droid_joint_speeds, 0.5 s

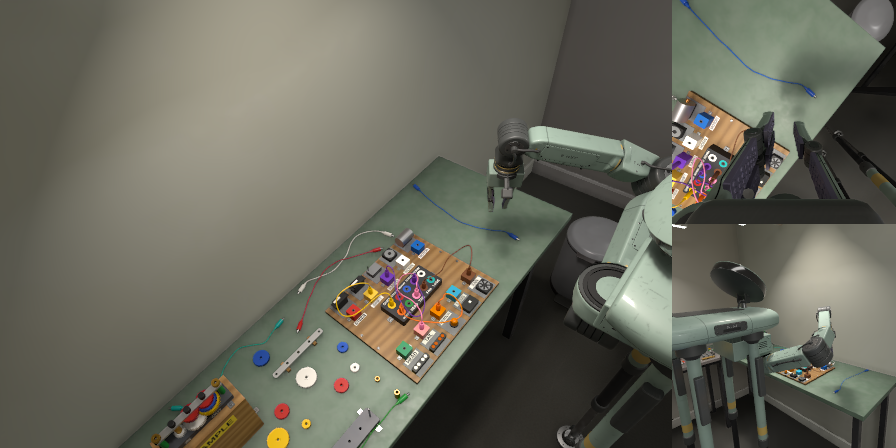R joints 89 108 -62 116 -67 105 -90, 574 -186 197, 7 -9 -99, -83 -55 0, 24. Torso joints 584. Base. Camera 208 680 1129, 53 -42 -73, -72 -68 -14

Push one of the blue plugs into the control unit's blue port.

[0.27, -0.14, -0.39, -0.03, -0.13, -0.24, -1.80, 0.80, -0.002, 0.000, 0.000, 0.000]
